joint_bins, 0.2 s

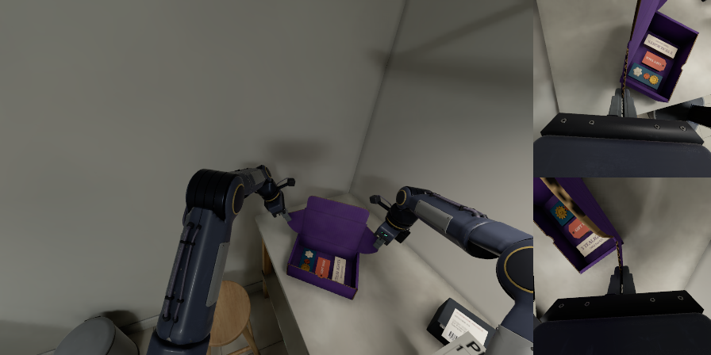R joints -2 44 2 70 -17 64 -47, 597 -191 175, 7 12 -99, 84 -55 -1, 2. L joints -14 49 -27 70 34 60 -92, 621 134 173, 15 -48 -87, -95 -32 1, 2. Torso joints 530. Base. Camera 58 29 761, 78 27 -57, 33 -95 0

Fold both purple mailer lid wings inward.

120 123 120 138 130 120 159 0 115 118 119 153 137 103 142 0 127 128 128 128
